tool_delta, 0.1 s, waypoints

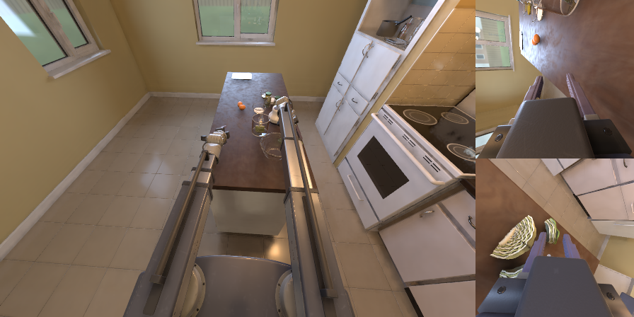R 378 648 761, 50 79 -35, 37 -56 -74, 32. L -70 572 724, 12 47 88, 17 86 -48, 45. Camera 704, 0 74 67, 100 0 0

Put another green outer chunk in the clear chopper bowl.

R499499506501492506500 L501500500500500501500
